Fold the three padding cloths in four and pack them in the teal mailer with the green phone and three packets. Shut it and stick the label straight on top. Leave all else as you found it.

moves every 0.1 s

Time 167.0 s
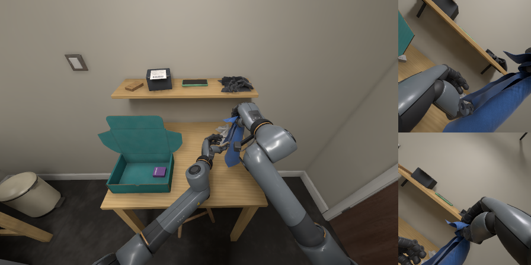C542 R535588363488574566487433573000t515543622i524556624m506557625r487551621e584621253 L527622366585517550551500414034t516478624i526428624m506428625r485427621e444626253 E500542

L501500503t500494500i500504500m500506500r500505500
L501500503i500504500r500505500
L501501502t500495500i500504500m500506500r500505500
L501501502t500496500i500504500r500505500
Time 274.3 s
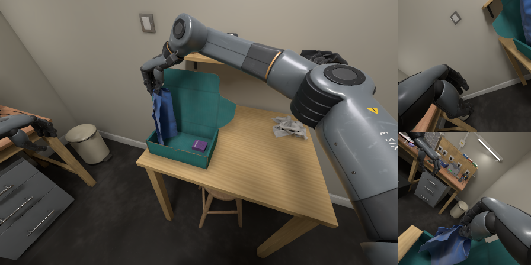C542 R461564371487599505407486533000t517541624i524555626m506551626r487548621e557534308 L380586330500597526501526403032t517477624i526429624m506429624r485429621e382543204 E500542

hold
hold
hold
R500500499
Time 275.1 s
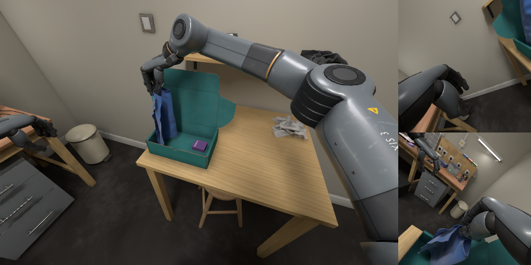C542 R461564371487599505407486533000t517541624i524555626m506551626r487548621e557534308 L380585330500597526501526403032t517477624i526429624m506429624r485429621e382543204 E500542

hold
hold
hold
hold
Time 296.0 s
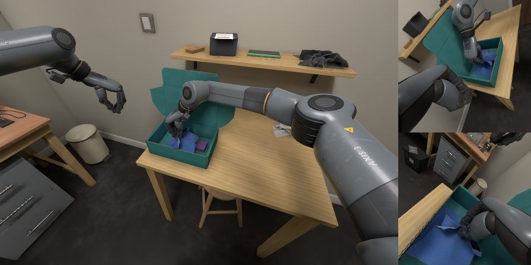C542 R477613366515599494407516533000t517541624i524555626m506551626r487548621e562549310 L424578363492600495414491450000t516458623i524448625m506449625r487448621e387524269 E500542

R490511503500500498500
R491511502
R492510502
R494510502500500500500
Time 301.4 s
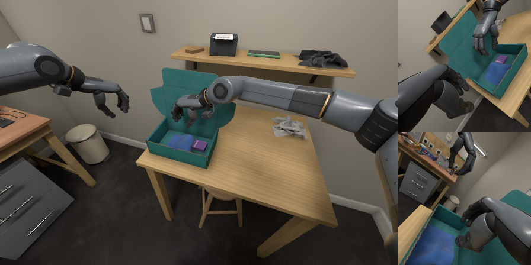C542 R485590363477596513416474547031t517523623i526571625m506571625r485570621e591547301 L430575355501600507436506424026t517474624i525432625m506432625r486432621e380526252 E500542

Re499533501 Le501498501
Re496534501
R500500500e494536500
Re493537498
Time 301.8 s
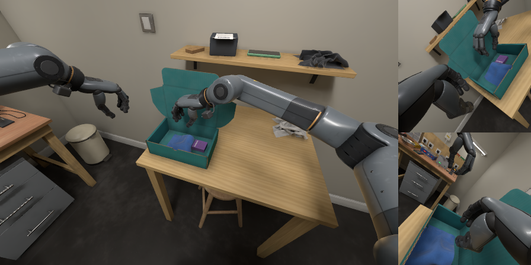C542 R485591362478597512416474548032t517523623i526571625m506571625r485570621e590562301 L430575355501600507436506424026t517474624i525432625m506432625r486432621e380525251 E500542

R501500500e491536497 L501500500
Re487535497
Re484536496 L500500500
Re481536495
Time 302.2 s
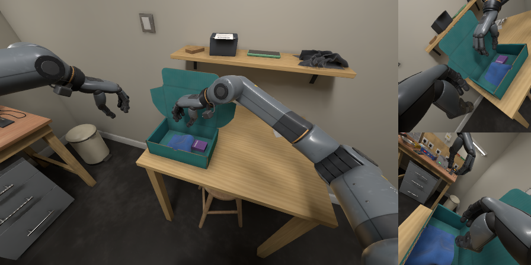C542 R485591363477597512416474547032t517523623i526571625m506571625r485570621e584578299 L430575355501600507435506424026t517474624i525432625m506432625r486432621e380525251 E500542

Re478534494
R500500500e475532493
Re472531491
Re469528490
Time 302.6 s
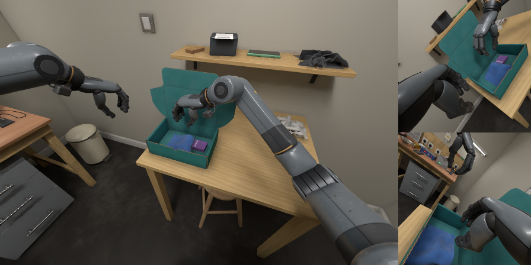C542 R485591363477597512416474547032t517523623i526571625m506571625r485570621e573592296 L430575355501600507435506424026t517474624i525432625m506432625r486432621e380525251 E500542

Re467525490
R507499497501503500500t500495500i500504500m500505500r500505500e475523488 L501500498501498499500
R523496490501510501500t500490500i501510500m500510500r499511500e500521483 L504498492503492498500
R538493484502515501500t500488500i501512500m500512500r499512500e519519479 L508495488505487497500
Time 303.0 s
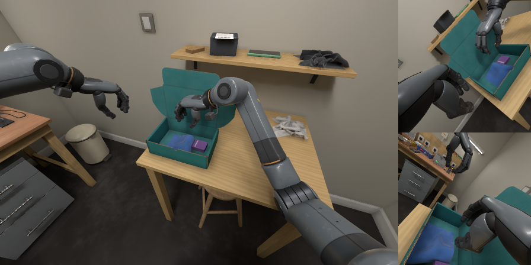C542 R489590361477596514419473553040t517519623i526575625m506575625r485575621e566603290 L431575354502600509440508421026t517474624i525432625m506432625r485432621e380526248 E500542

R543491480503517501500e521519476 L511493486506485496500
R543492480502517502500e519517476 L511494486505485496500
R541493482501517502500e520514477 L509496487505486496500
R541493483501517501500e511515477 L508497487505486495500
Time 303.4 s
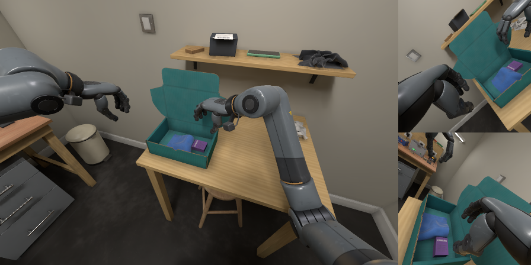C542 R508587353480595524436469570057t517510623i527583625m506583625r484583621e574610279 L435572348505598518459518410026t517474624i525432625m506432625r485432621e377529240 E500542

R541493482502517501500e496518475 L509496487505485495500
R541492481502517501500e487520475 L508495488505488496500
R541493481502517501500e486517478 L505498494503494498500
R541493482502517501500e487514480 L501500499
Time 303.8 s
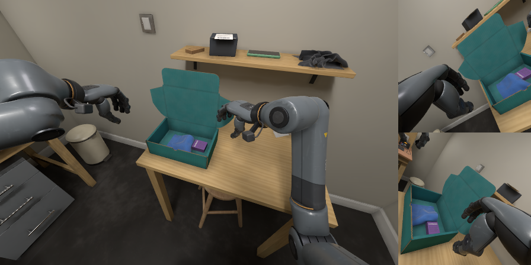C542 R526583346485594532457465583057t517510623i527583625m506583625r484583621e571619269 L438571344506597525476526407026t517474624i525432625m506432625r485432621e376531235 E500542

R541493483501517501500e488511482
R535494486501514501500e491507487
R518496492501508501500
R504499498500502500500
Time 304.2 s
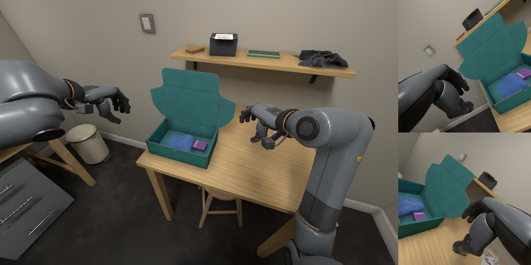C542 R540581340489593536475462589057t517510623i527583625m506583625r484583621e567622262 L438571344507597525476526407026t517474624i525432625m506432625r485432621e377531235 E500542

hold
hold
hold
hold
R499499500
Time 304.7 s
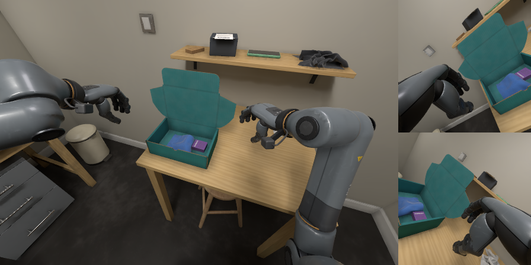C542 R540581340490593536475463589057t517510623i527583625m506583625r484583621e567622262 L438571344506597525476526407026t517474624i525432625m506432625r485432621e377531235 E500542

R499499500 L501500500
R500499500
hold
hold
B500500499
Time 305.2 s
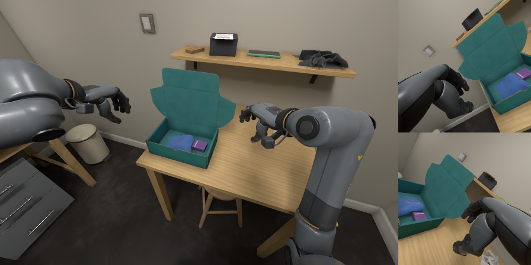C542 R540581340490593536475463589057t517510623i527583625m506583625r484583621e567622263 L438571344506597525476526407026t517474624i525432625m506432625r485432621e377531235 E500542

B500500492
B500500478
R501500500 B500500460
R502500500 L502500501 B500500446
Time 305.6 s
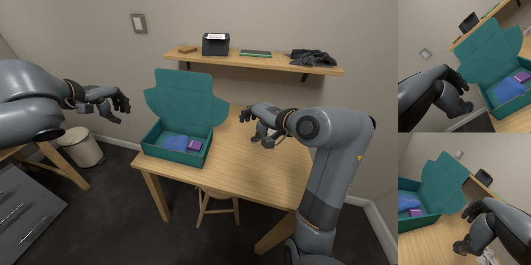C542 R540580340490593536475463589057t517510623i527583625m506583625r484583621e568622263 L439571344507597525476526407026t517474624i525432625m506432625r485432621e377531235 E500542

L503500501 B500500437
R502500499 B500500433
R501500499 B500500435
B500500443
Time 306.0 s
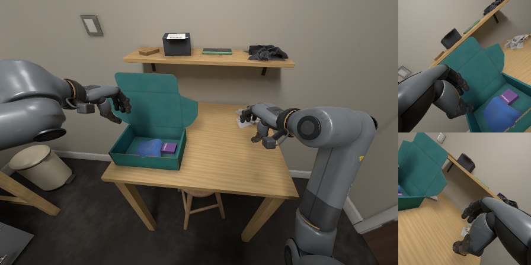C542 R541581340490593536475463589057t517510623i527583625m506583625r484583621e568622261 L439571344506597525476526407026t517474624i525432625m506432625r485432621e377530238 E500542

B500500454
R499500500 B500500470
R498499500 L498499499 B500500487
R497499500
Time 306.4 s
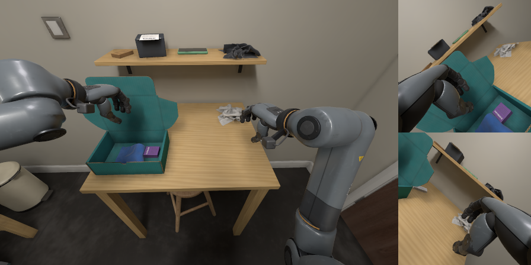C542 R540581340490593536475463589057t517510623i527583625m506583625r484583621e567622263 L439571344506597525476526406026t517474624i525432625m506432625r485432621e376530235 E500542

L498500499
hold
hold
hold
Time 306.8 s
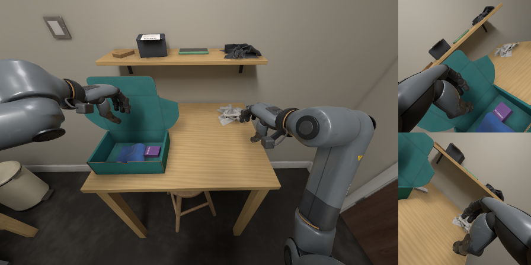C542 R540580340490593536475463589057t517510623i527583625m506583625r484583621e567622263 L438571344507597525476526407026t517474624i525432625m506432625r485432621e377531235 E500542

hold
hold
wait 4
R508506518498501500500
R515513536496503499500e511493511
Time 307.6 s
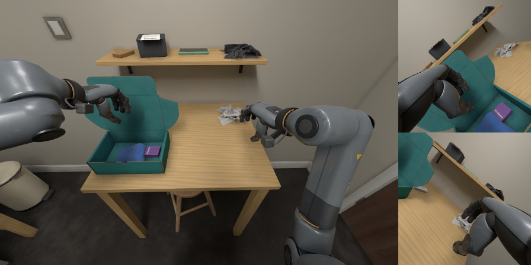C542 R542581343490593535475464590057t517510623i527583625m506583625r484583621e567621264 L438571344507597525476526407026t517474624i525432625m506432625r485432621e377531235 E500542

R519516543496504499500e512491514
R520516543496504499500
R519515543497504500500
R518515542497504499500
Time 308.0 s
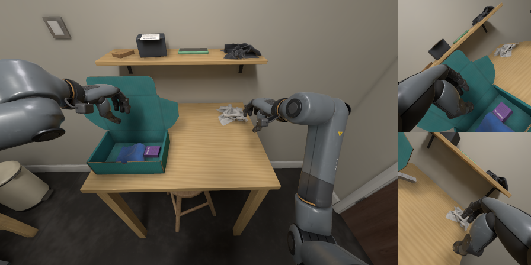C542 R550588362493595529480470593057t517510623i527583625m506583625r484583621e571617271 L438571344506597525476526407026t517474624i525432625m506432625r485432621e377531235 E500542

R518515542496503499500
R519515543496503499500
R519515543497504499500
R519515543497504499500
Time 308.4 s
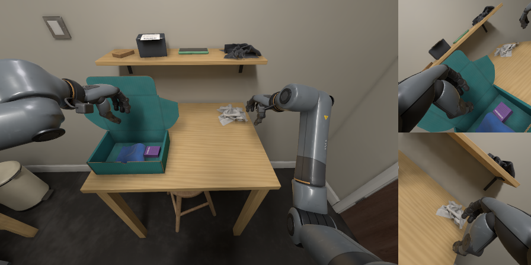C542 R558595380496597523485477596057t517510623i527583625m506583625r484583621e572611280 L438571344506597525476526407026t517474624i525432625m506432625r485432621e377531235 E500542

R518515543497504499500
R519515543497504499500
R519516543497504499500
R517515539497503499500
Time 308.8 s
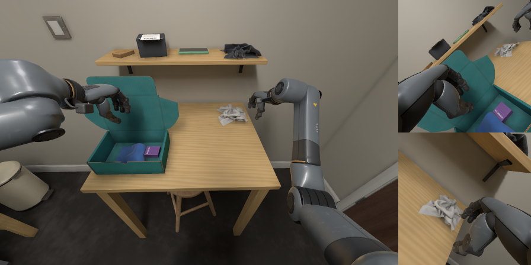C542 R566602398498599517490483598057t517510623i527583625m506583625r484583621e572601290 L438571344506597525476526407026t517474624i525432625m506432625r485432621e377531235 E500542

R510508524498502499500
R504502508
hold
hold
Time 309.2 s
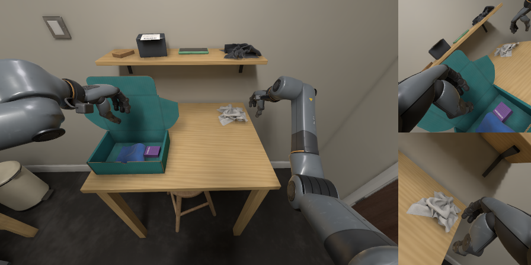C542 R569605405499599515492485599057t517510623i527583625m506583625r484583621e572596293 L438571344507597525476526407026t517474624i525432625m506432625r485432621e377531235 E500542

R497508505499501500500t500504500i500497500m500497500r500497500
R494518511498503500500t500506500i500495500m500495500r500495500
R493521512497503500500t500506500m500495500
R494521511497503500500t500501500i500499500m500499500r500496500
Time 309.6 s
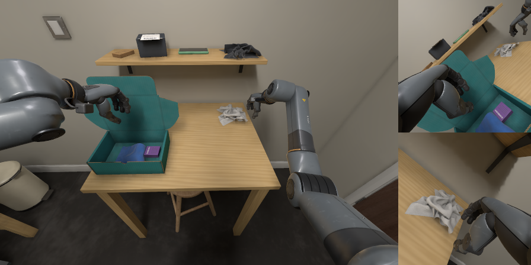C542 R567611408499599512495488599048t517515623i526579625m506579625r485579621e572595295 L438571344506597525476526407026t517474624i525432625m506432625r485432621e377531235 E500542

R494520511498503500500t500506500i500497500m500499500
R494520511498503500500t500501500i500498500m500498500
R496517508t500504500i500497500
R498515503t500499500i500499500
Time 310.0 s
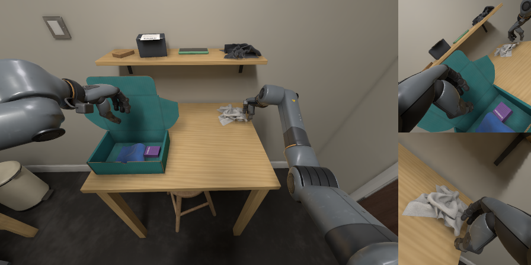C542 R565619412500600509499491600043t517518623i526577625m506577625r485577621e572591297 L438571344506597525476526407026t517474624i525432625m506432625r485432621e377530235 E500542

R499514501500500500500
R499514501
R499514501t500499500
R499514501
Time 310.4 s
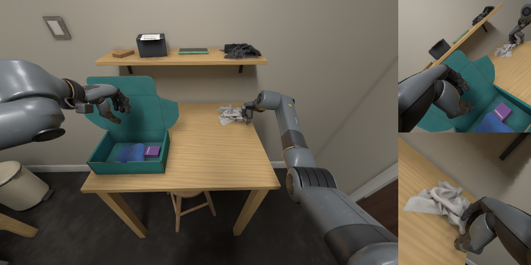C542 R564625413500600509499491600043t517517623i526577625m506577625r485577621e571592297 L438571344506597525476526407026t517474624i525432625m506432625r485432621e377531235 E500542

R500508501
R500502500
hold
hold
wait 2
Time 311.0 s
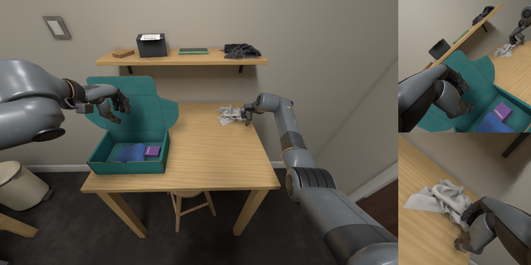C542 R564627413500600509499491600043t517517623i526577625m506577625r485577621e571592297 L438571344507597525476526407026t517474624i525432625m506432625r485432621e377531235 E500542

R501501500t500501500i500499500r500495500e505497500
R502501501t501506500i500497500m500498500r501494500e507496500
R503501501t501512498i499493499m500496499e505497501
R503501501t501519497i499490499m500494499r500497500e504498500
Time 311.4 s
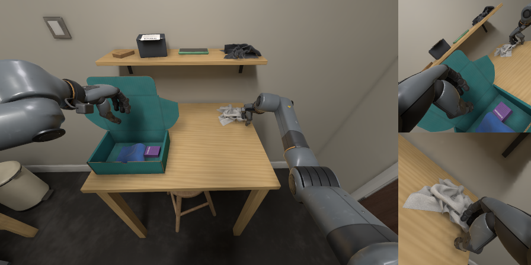C542 R565628413500600508499492600037t517521623i526573625m506575624r485572621e573591297 L438571344507597525476526407026t517474624i525432625m506432625r485432621e377531235 E500542

Ri499492499m500495499r500497500
Rt499492502i500504501m500501501r500503500
hold
Rt499497502i500497501m500497501r500495500
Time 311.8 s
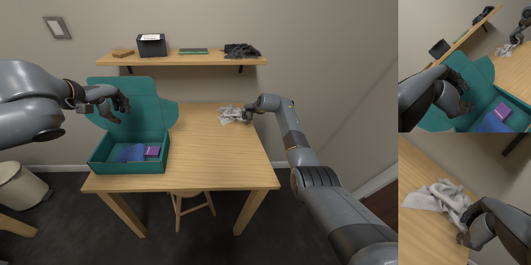C542 R565628413500600509499491600031t517526623i526572625m506573625r485573621e573590297 L438571344507597525476526407026t517474624i525432625m506432625r485432621e377531235 E500542

Rt500503500i500495500r500495500
Rt500505500i499493500m500495500
Rt500505500i499494500m500494500r500495500
Ri499494500m500494500
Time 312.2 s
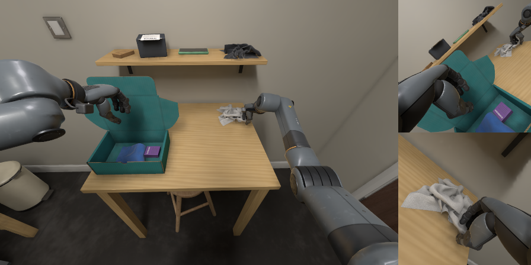C542 R565628413500600509499491600022t517528624i525565625m506567625r486567621e573590297 L438571344506597525476526407026t517474624i525432625m506432625r485432621e377531235 E500542

Rt500505500i499493500m500494500r500495500
Rt500505500i499493500m500494500r500495500
Rt500505500i499493500m500494500r500495500
Rt500506499i499493499m500494499r500495500
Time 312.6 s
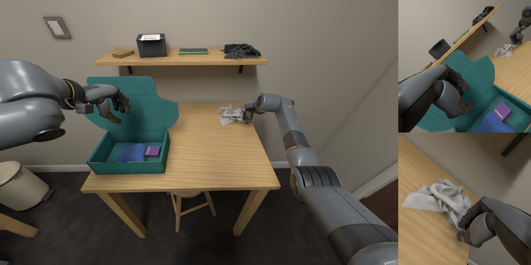C542 R565628413500600509499491600011t517532624i524558625m506561625r486561621e573590297 L438571344506597525476526407026t517474624i525432625m506432625r485432621e377531235 E500542

Rt500506499i499492499m500494499r500495500
Rt500505500i499493499m500495500r500495500
Rt500504500m500496500r500495500
Rt500505500m500495500r500495500
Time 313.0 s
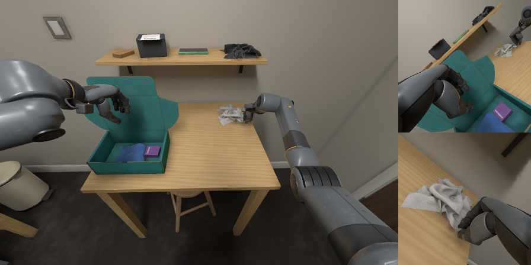C542 R565628413500600509499491600000t517537624i524552625m506554625r487554621e573590297 L438571344507597525476526407026t517474624i525432625m506432625r485432621e377531235 E500542

Rt500502500m500494500r500495500
Rt500502499r500495500
Rt501514496i499491497m500496498
Rt503526490i499486494m500494495
